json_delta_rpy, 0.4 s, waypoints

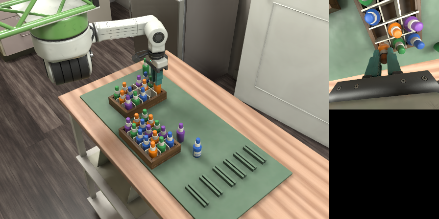R 752 172 114, 0 0 -100, 9 100 0, 18. Base. Camera 63 -747 992, 46 58 -67, 78 -62 0

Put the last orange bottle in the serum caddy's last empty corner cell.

{"arm": {"position": {"x": -0.2, "y": -0.3, "z": -17.4}, "rotation": {"roll": 0.4, "pitch": -0.1, "yaw": -0.2}, "grip": 0.01}, "base": {"forward": 0.1, "left": -0.1, "turn_left": 0.1}}
